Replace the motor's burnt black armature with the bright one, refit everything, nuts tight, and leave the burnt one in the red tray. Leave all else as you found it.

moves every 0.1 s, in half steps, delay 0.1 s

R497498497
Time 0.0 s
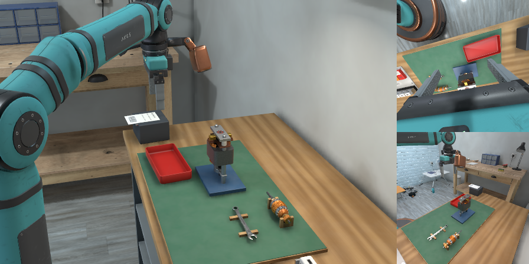C525 R472614537500600500476500597110

R509500498500504500500
R526502495500510500500
R548508494500532500500
R565512492500562500460
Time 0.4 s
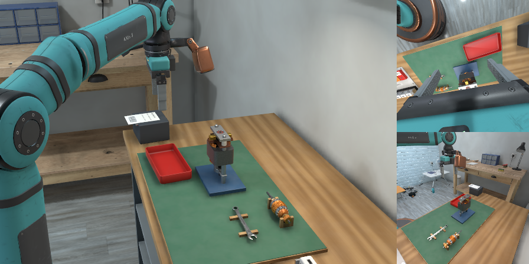C525 R475614537500600500480500598110

R575516491500590500460
R581516491500612500460
R583518490501622499460
R584518491500626497468
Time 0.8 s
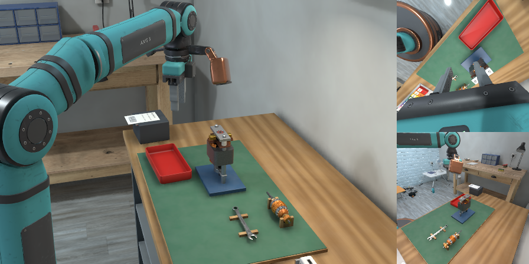C525 R488617536499600500536500593040

R581520491499628499500
R582522492500628500500
R581526491500628500500
R578530491500624500500
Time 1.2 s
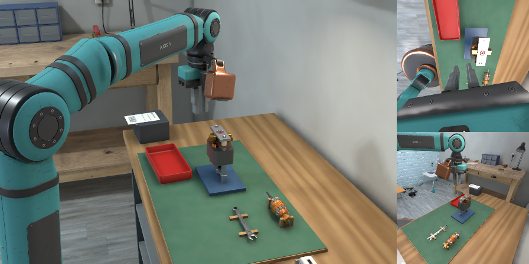C525 R503621535500600501592500540018

R571538492499606501500
R563544492500580500500
R543544493500548500500
R523536495499524499500
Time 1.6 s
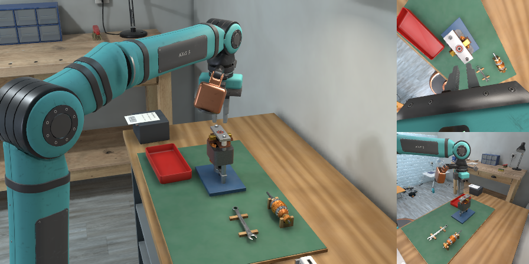C525 R516629534500600500598501480018

R506522497
R500510497
R497504497
hold
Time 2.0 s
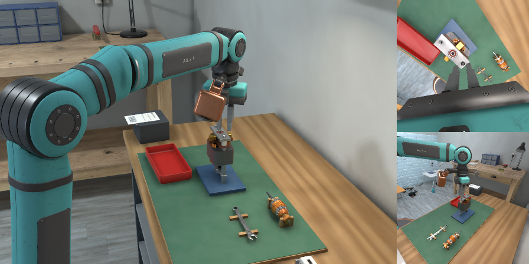C525 R518633534500600500596500474018

hold
hold
hold
R500498497
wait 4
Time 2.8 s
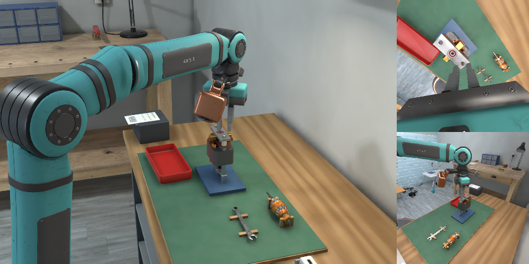C525 R518634534500600500597500474018

hold
R497496497
R496494496
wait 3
R499510499
R499524501
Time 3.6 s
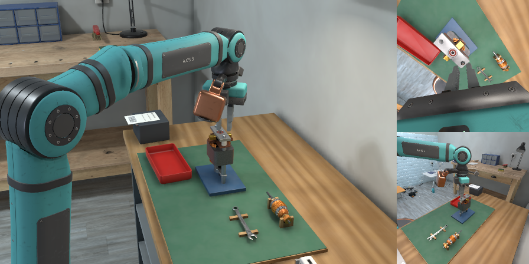C525 R517633533500600500597500474018

R499532501501498501500
R499528499
R499518496
hold
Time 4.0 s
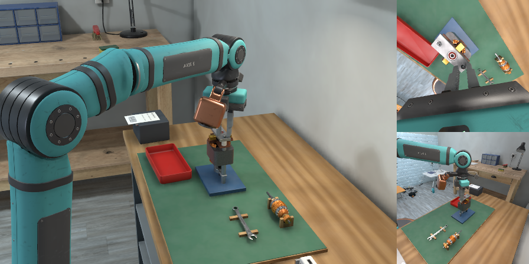C525 R517638534499600500597501475018

hold
R499498499501500499482
hold
hold
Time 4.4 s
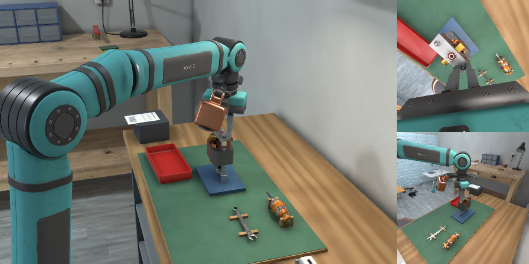C525 R517640534500600500597501475012

hold
hold
hold
R499496499500456500500
R500496497500410500500
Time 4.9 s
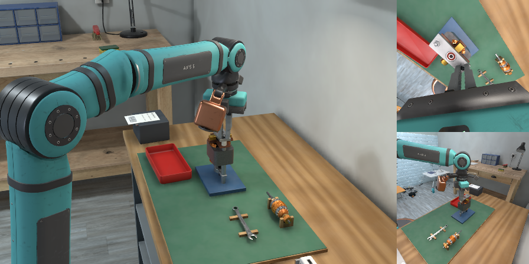C525 R518640533500600501597500476009

R500496497500376500500
R500496497500374500500
R500496497500400500500
R499496499501428499500
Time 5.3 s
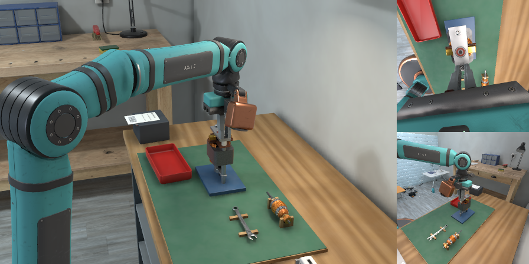C525 R518639534499600500590501544009

R499496499501448499500
R499496499501454499500
R499496499500456500500
R499496499500452500500
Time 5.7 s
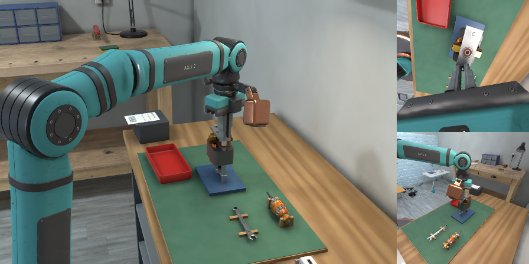C525 R518639534500600500569500572009

R499496499501428499500
R499496499501398499500
R499496499501378499500
R499496499500370500500
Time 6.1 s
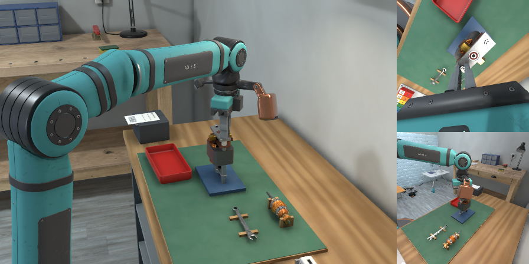C525 R518639534500600500527500596009

R499496499500370500500
R497496500501368499500
R497496500501368499500
R497496500501368499500
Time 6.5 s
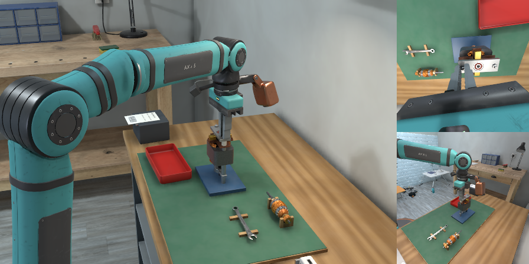C525 R518639534500600500449500586009

R497496500500370500500
R496496498501370501500
R496496498501368501500
R496496498501368501500
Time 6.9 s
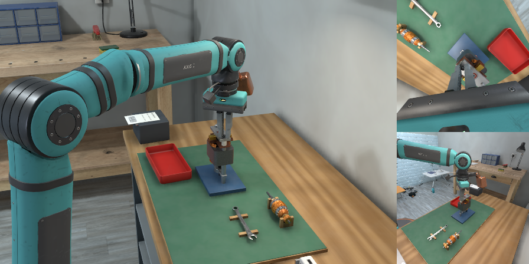C525 R518639534500600500402500522009

R496496498500368500500
R497496497500370500500
R496496496500370500500
R496496496500368500500
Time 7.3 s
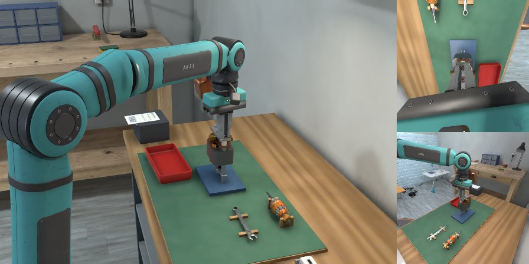C525 R518639534500600500417500444009

R496496496500368500500
R496496496500368500500
R497496494499370501500
R499496496499370501500
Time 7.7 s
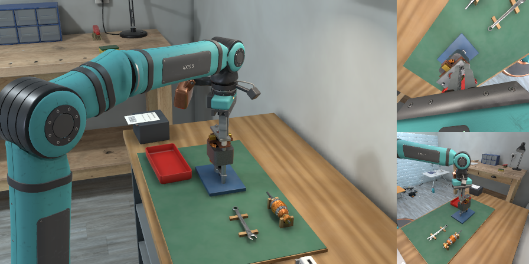C525 R517639534500600501484501401009

R499496496500368500500
R499496496500376500500
R499496496499414499500
R497496497499456499500
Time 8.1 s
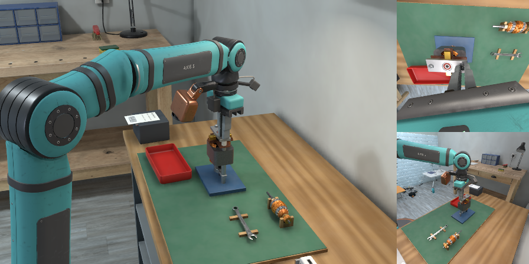C525 R517639534499600501558501418009

R497496497
R497496497500498500500
hold
R497496497500510500510
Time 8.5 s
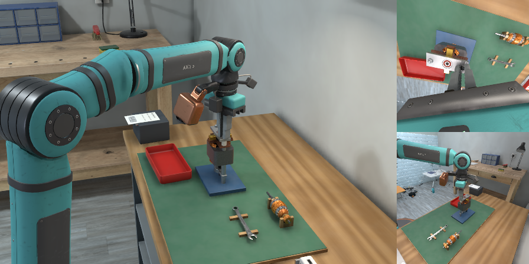C525 R517639534500600500567500426009

R499494499500548500508
R500494500500590500500
R503496500500622500500
R501496499500632500500
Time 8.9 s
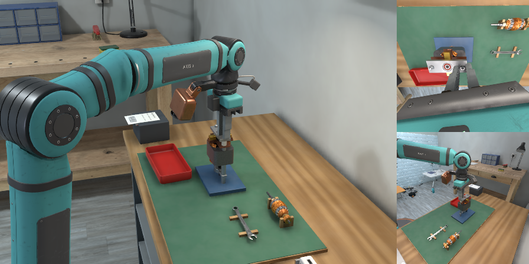C525 R517639534500600500538500408017

R500496497501634501500
R497496497501634501500
R497498497500634500500
R497498497500634500500
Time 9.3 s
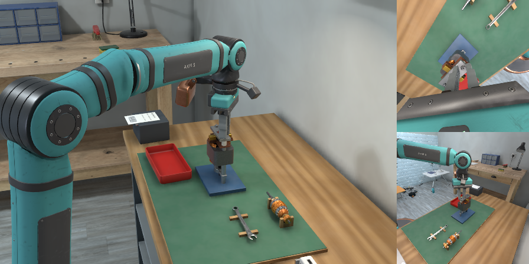C525 R518639534500600500458500409017

R499498499500634500500
R499498499501634499500
R499498499501634499500
R497496497501634499500
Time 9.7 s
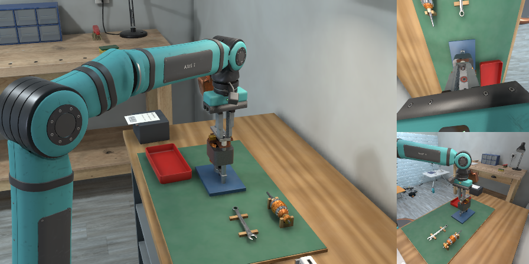C525 R518639534500600500405500470017

R499496496500634500500
R499496496500634500500
R499498499500634500500
R499498499500634500500
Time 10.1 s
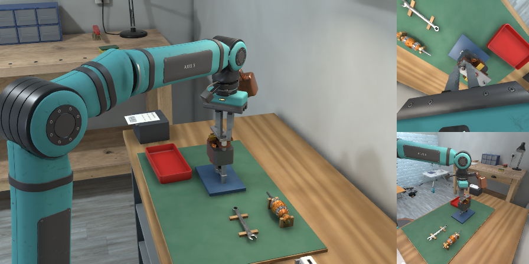C525 R518639534499600500414499550017

R499496499500634500500
R499496499500636500500
R497496497499636499500
R497498497499634499500
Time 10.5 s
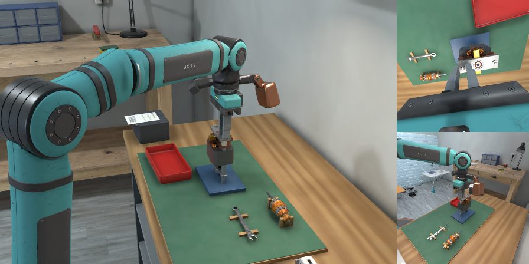C525 R518639534499600501480499598017

R499498499500634500500
R499498499500634500500
R499496499500634500500
R499496499499634501500
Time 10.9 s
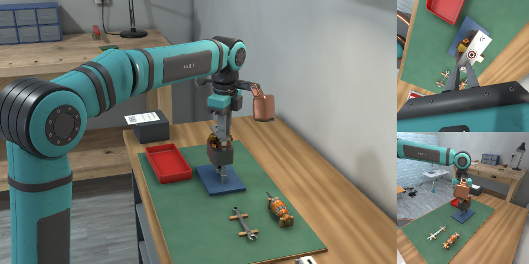C525 R518639534500600501559499581017

R499496499499630501500
R500498497500596500500
R499498496500550500483
R497498497500480500500
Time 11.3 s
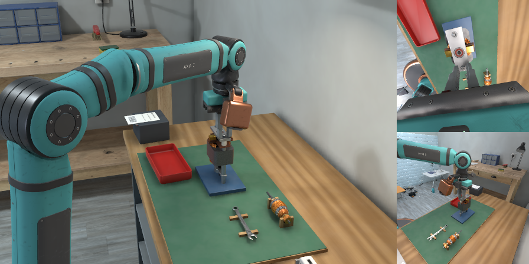C525 R518639534500600500597500524017

R499496499500420500500
R499496499500382500500
R499496499500368500500
R497496497500366500500
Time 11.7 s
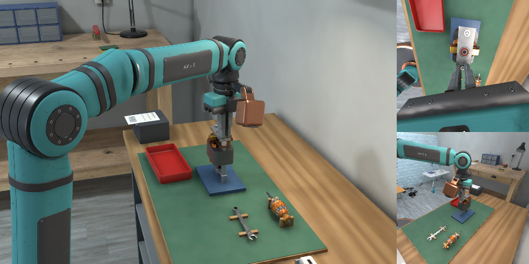C525 R518639534500600500576500565009

R497496497501366499500
R497496497503366500500
R497496497501366501500
R497496497500366500500
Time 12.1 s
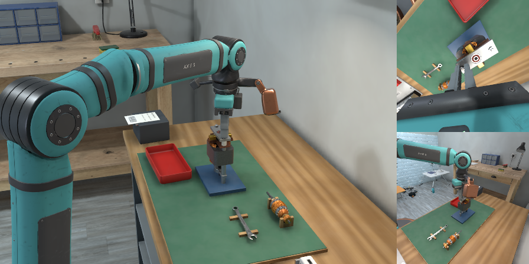C525 R518639534500600500503500600009

R497496497500366500500
R497496497501366499500
R497496497501366501500
R497496497501366501500
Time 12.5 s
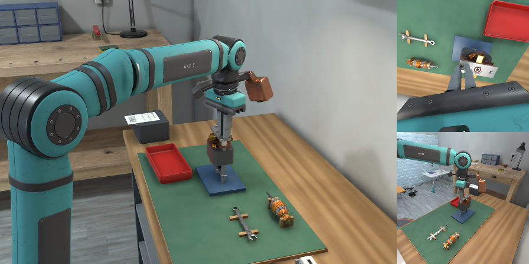C525 R518639534500600500429500570009

R497496497500366500500
R497496497500366500500
R497496497500366500500
R499496496501366501500
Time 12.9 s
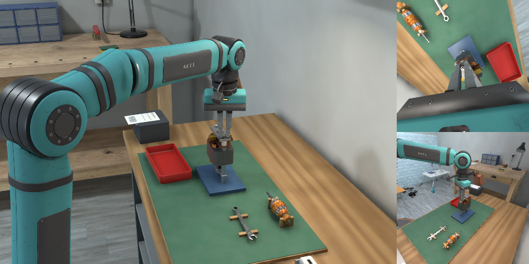C525 R518639534501600500400501494009

R499496496501366501500
R499496496500366500500
R499496496499366499500
R499496496499366499500
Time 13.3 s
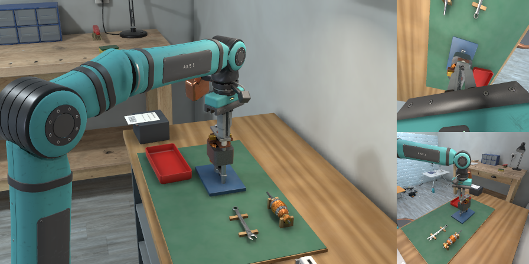C525 R518639534500600501437501422009

R499496496499366499500
R499496496499366501500
R500496497497366500500
R500496497499366499500
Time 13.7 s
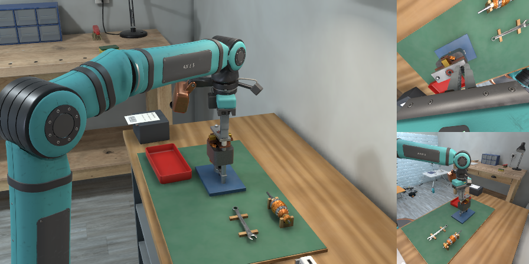C525 R518639534500600501515501401009

R499498499499394499500
R499498499500438500500
hold
hold
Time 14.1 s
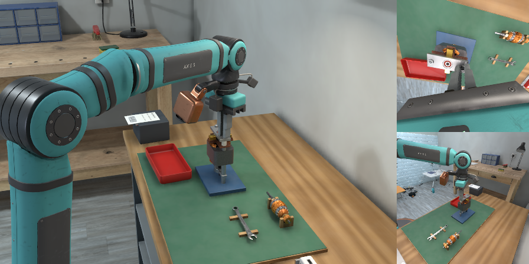C525 R518639534499600500566501425009

hold
R500498497500508500510
R500498497500546500508
R499496499500590500500
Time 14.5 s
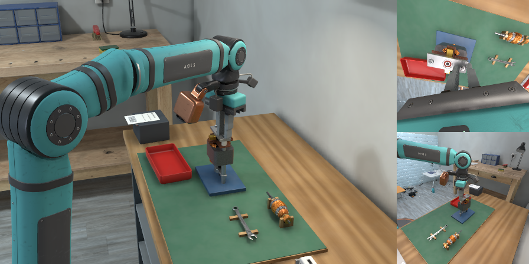C525 R518639534499600500564500423019

R497496497500622500500
R497496497500632500500
R499498496500634500500
R499498499500634500500
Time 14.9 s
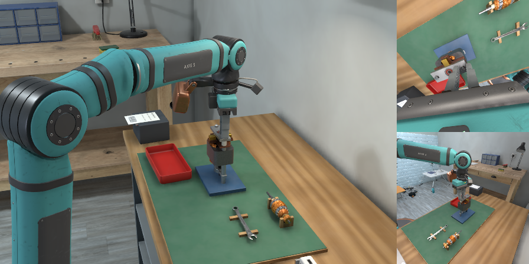C525 R518639534500600500498500400017

R499498499500634500500
R499496499501634499500
R497496497501634499500
R497496497501636499500
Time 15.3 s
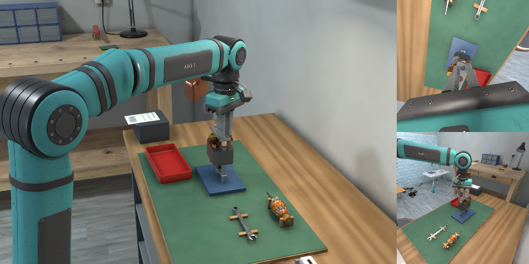C525 R518639534500600500425500434017

R497498497500634500500
R499498499500634500500
R500498497500634500500
R500496497500634500500
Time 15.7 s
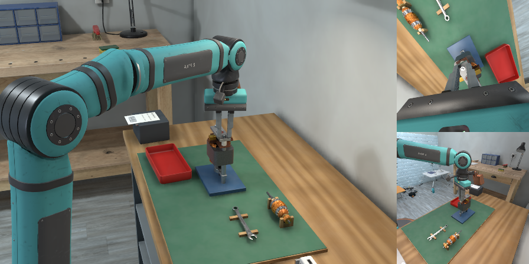C525 R518639534500600500401500511017

R497496497500634500500
R497496497500634500500
R497498497499634499500
R499498499499634499500
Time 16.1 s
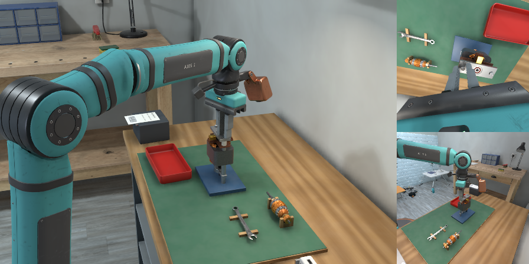C525 R518639534499600500441499581017

R499498499499634499500
R499496499500634500500
R499496499500634500500
R499496499500634500500
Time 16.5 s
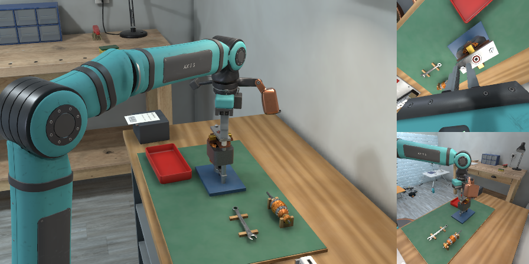C525 R518639534500600500520500598017

R499498499500634500500
R497498497500634500500
R499496496500632500500
R500496497500598500500
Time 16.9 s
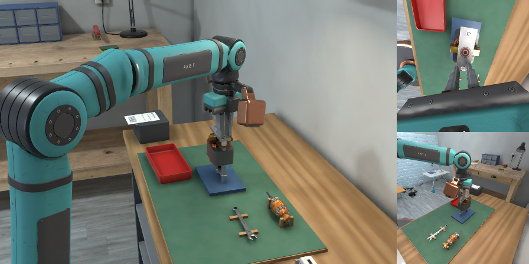C525 R518639534500600501586500551017

R499496499499550501483
R499498499499480501500
R499498499500420500500
R497498497500382500500
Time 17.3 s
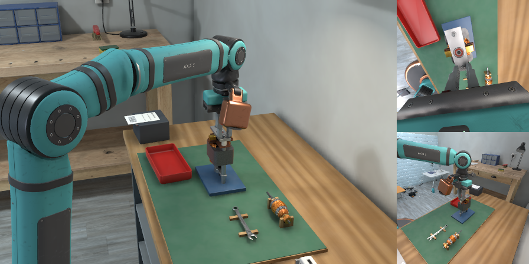C525 R518639534500600500595500532017

R497496497501370499500
R497496497501366499500
R497496497501366499500
R497496497500366500500
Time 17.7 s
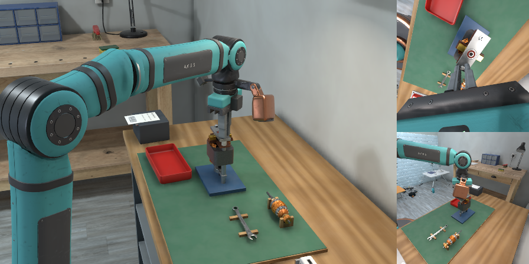C525 R518639534500600500543500590010

R497496497500366500500
R497496497500366500500
R497496497503366500500
R497496497503366500500
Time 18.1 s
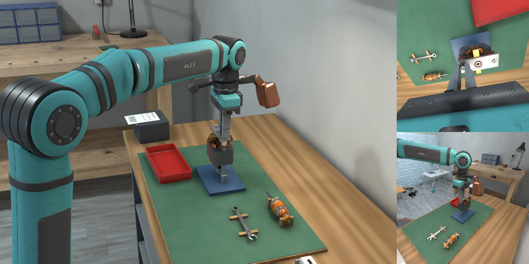C525 R518639534500600500463500593010

R497496497501366501500
R497496497500366500500
R497496497500366500500
R497496497500366500500
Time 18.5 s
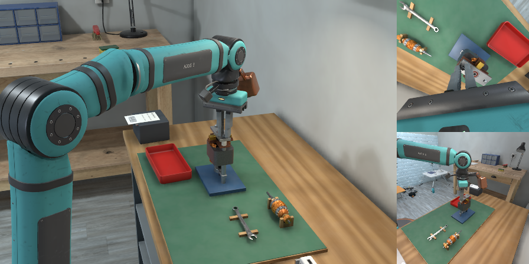C525 R518638534500600500406500535010

R497496497500366500500
R497496497500366500500
R499496496500366500500
R499496496500366500500
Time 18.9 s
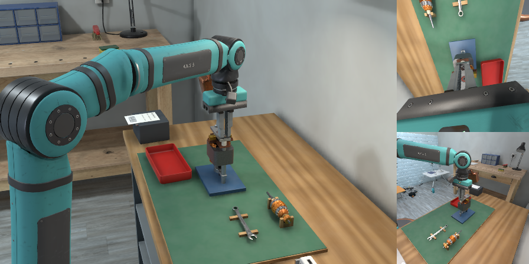C525 R518638534501600500411501455010

R499496496500366500500
R499496496499366501500
R497496497499366501500
R497496497500366500500
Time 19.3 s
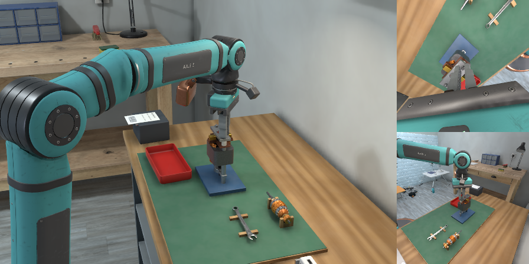C525 R518638534500600501473501404010

R497496497500366500500
R499496496499366499500
R499496496499394499500
R500496497499438499500
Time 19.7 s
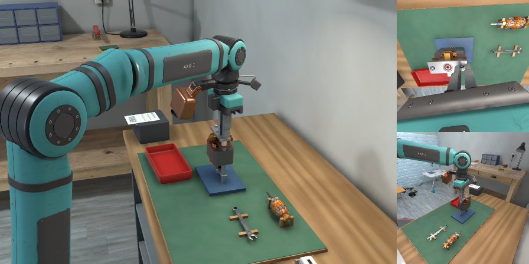C525 R518638534500600501553501415010

hold
hold
R499496499500500500500
R499496499500502500510
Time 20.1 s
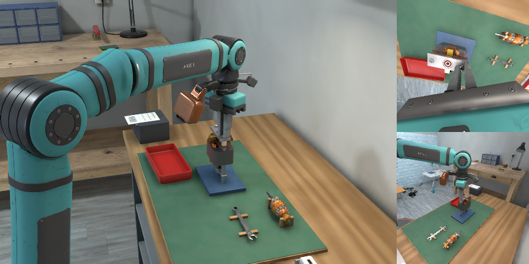C525 R518638534500600500567500425010

R497498497500530500507
R497498497500572500500
R497498497500610500500
R499496499500628500500
